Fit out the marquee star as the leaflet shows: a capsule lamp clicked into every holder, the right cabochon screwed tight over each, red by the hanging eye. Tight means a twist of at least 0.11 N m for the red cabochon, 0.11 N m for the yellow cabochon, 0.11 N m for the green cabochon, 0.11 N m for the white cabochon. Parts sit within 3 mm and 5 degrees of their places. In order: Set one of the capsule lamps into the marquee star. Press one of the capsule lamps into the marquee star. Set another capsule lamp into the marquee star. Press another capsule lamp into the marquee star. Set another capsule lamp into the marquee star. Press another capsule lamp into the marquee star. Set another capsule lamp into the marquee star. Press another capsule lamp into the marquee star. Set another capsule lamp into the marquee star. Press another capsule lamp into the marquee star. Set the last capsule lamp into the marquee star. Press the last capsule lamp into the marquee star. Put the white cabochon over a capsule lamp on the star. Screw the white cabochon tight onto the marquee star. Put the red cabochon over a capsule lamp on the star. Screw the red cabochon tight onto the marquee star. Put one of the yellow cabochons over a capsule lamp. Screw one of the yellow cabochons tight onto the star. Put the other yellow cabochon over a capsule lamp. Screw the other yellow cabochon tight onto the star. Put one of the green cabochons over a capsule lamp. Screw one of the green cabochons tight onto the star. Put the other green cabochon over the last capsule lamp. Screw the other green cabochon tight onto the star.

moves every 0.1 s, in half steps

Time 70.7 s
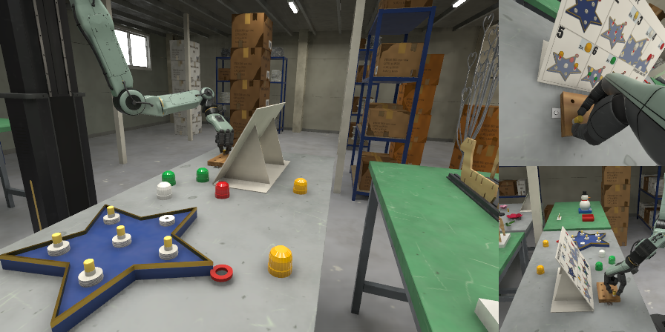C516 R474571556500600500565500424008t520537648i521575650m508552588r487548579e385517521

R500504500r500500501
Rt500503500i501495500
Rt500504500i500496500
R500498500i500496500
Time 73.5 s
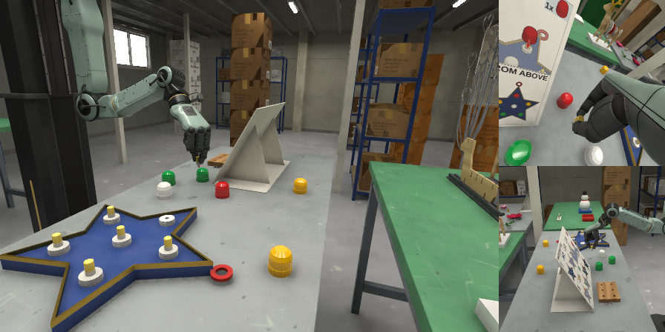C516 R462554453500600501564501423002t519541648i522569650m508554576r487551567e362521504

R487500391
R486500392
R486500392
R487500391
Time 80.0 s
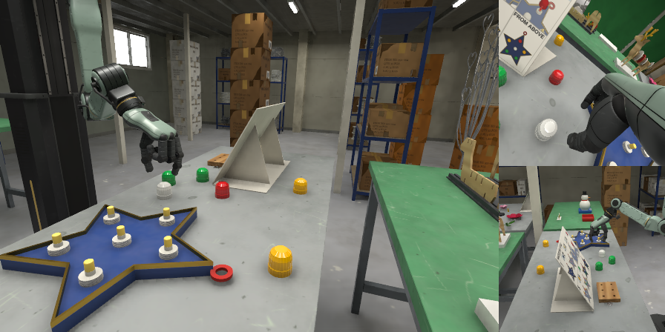C516 R441555433500600499597500475038t520517648i520596650m508553589r487549580e363521504

R484526554502474501500
R491530533502484501500
R496520516
hold
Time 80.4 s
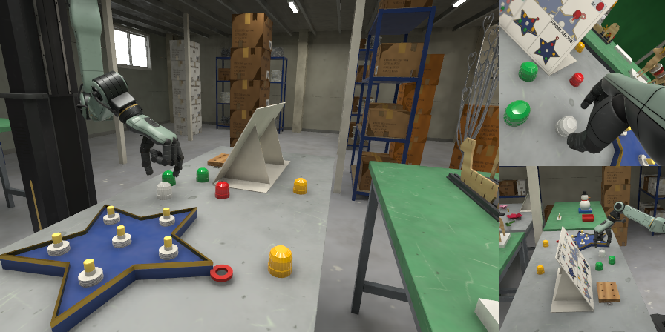C516 R439561441500600499599500489038t520517648i520596650m508553589r487549580e360521509

hold
hold
R502522501t500502500i500499500
R502546501t500506500i500495500m500500499r500500499
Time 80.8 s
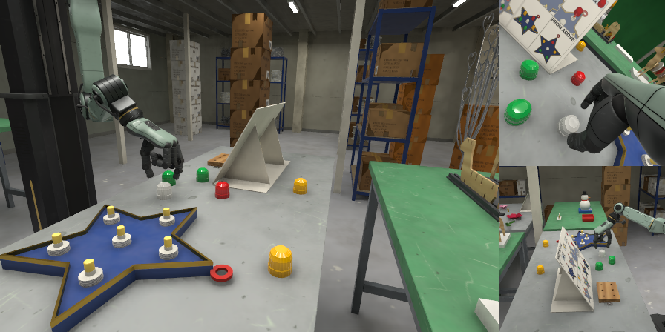C516 R439564442500600500599500488037t520518648i520595650m508553589r487549580e359521509

R501552503t500503500i500499500m500500501r500499500
R501546503t500505500i500496500
R500532500i500495500m500500501r500500501
R500516500t500503500i500495500
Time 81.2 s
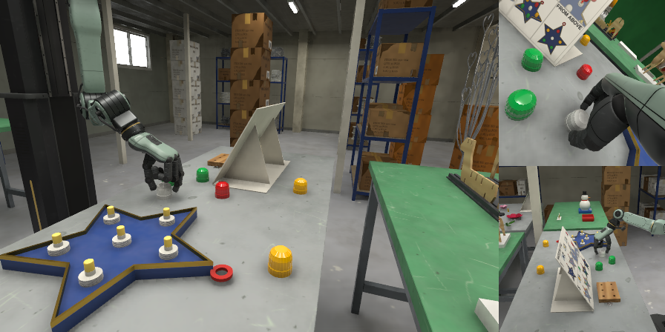C516 R439573442500600500599500488029t520523648i520590650m508552590r487548580e359521510

Rt500503500i500495500
Rt500503500i500496500
R500500500t500503500i500496500
Rt500503500i500496500
Rt500504500i500495500
Rt500503500i500497500m500500499r500500499
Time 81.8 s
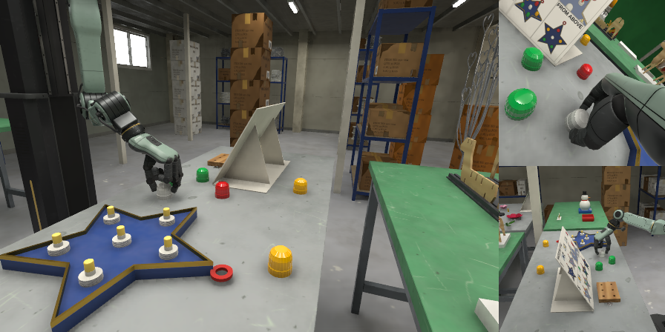C516 R439573442500600500599500488024t520526649i520585650m508552590r487548580e359521510

R500496500t501507499i501493499m500500496r500500497
R500480500t500510498i501489497r500500496
R501460498m500500496
R499434491500498500500t500512498i501488498m500500496r500500496
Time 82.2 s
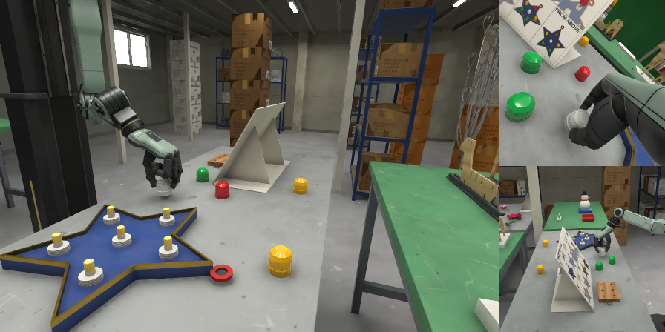C516 R439569442500600500599500488023t520527649i520584650m508552586r487549576e359521510

R500416480500496500500t501513498m500500496
R500416454502494501500m500500496r500500497
R499426430502492501500m500500496r500501497
R500438411502492501500
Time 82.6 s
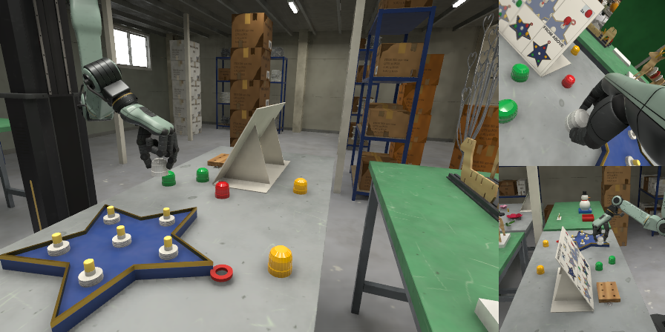C516 R439551432500600500600500493022t520528649i520584650m508553581r487549573e366521499

R499450402502492501500m500500496r500501497
R498458400500490500500
R498462400500490500500i502487497m500501497r500501497
R498464400499490502500
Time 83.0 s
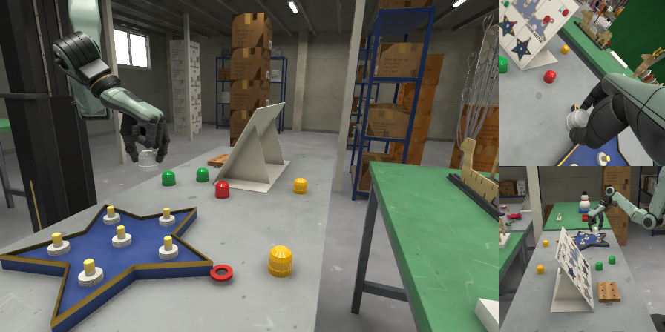C516 R439541410500600501600500500022t520528649i520584650m508553577r487550569e375517477

R499466398499490502500
R498468395498492499500r500501499
R497468397498492499500
R499466402498492499500
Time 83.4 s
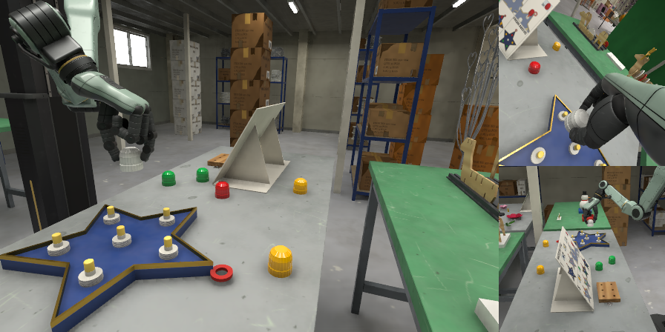C516 R439534387500600501600500508022t520527649i520584650m508554576r487551568e381507455

R499468409497494501500
R499476430
R498484454498498499500
R498492478
